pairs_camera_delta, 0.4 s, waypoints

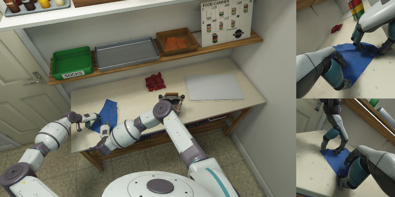R -310 260 1301, -2 28 96, -13 -95 28, 52, tips 21 22 153, 30 94 154, 6 94 154. L -425 207 1355, 2 59 81, -69 59 -41, 52, tips 21 -23 153, 30 -95 155, 6 -95 154. Base. Camera 2036, -2 -58 -81

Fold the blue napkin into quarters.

R: position x=+0 y=+2 z=+3 rotation rx=+0.1 ry=+0.1 rz=-0.2 grip=+5 thumb thumb_x=+1 thumb_y=-5 thumb_z=+1 middle middle_x=+0 middle_y=-1 middle_z=+0 | L: position x=+0 y=+3 z=+5 rotation rx=+0.1 ry=+0.0 rz=+0.0 grip=-2 thumb thumb_x=+0 thumb_y=-1 thumb_z=+0 index index_x=+0 index_y=+2 index_z=-1 middle middle_x=+0 middle_y=+2 middle_z=+0
